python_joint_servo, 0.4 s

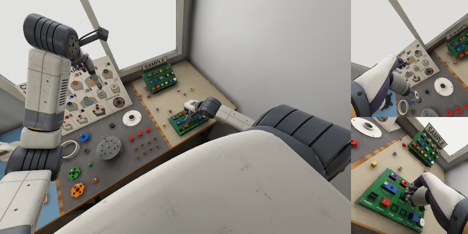R joints -20 41 -5 121 19 -56 27, 404 -312 44, 2 0 -100, 100 2 2, 0, tips 14 39 125, 23 46 124, 6 48 124, -10 42 59, -22 40 53. L joints 58 4 -39 95 17 -108 42, 607 19 336, 0 0 -100, -100 0 0, 96, tips 15 12 123, 21 -106 124, 4 -106 125, -13 -107 122, -28 -104 102. Torso joints 793. Base. Camera 104 -34 689, 44 -28 -86, -53 -85 0
right.servo_j([-0.354, 0.717, -0.091, 2.116, 0.335, -0.985, 0.470])
right.gripper.move(0.000)
right.move_thumb(0.014, 0.039, 0.125)
right.move_index(0.023, 0.046, 0.124)
right.move_middle(0.006, 0.048, 0.124)
right.move_ring(-0.010, 0.042, 0.059)
right.move_little(-0.022, 0.040, 0.053)
left.servo_j([1.006, 0.066, -0.685, 1.651, 0.288, -1.885, 0.730])
left.gripper.move(0.096)
left.move_thumb(0.015, 0.012, 0.123)
left.move_index(0.021, -0.106, 0.124)
left.move_middle(0.004, -0.106, 0.125)
left.move_ring(-0.013, -0.107, 0.122)
left.move_little(-0.028, -0.104, 0.102)
torso.move(0.793)
base.move(0.000, 0.000, 0.000)

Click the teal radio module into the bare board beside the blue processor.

right.servo_j([-0.364, 0.733, -0.078, 2.153, 0.354, -1.029, 0.478])
right.move_thumb(0.016, 0.054, 0.120)
right.move_index(0.022, 0.044, 0.123)
right.move_middle(0.005, 0.045, 0.122)
right.move_ring(-0.010, 0.042, 0.057)
right.move_little(-0.021, 0.041, 0.052)
left.servo_j([1.008, 0.065, -0.683, 1.654, 0.289, -1.889, 0.730])
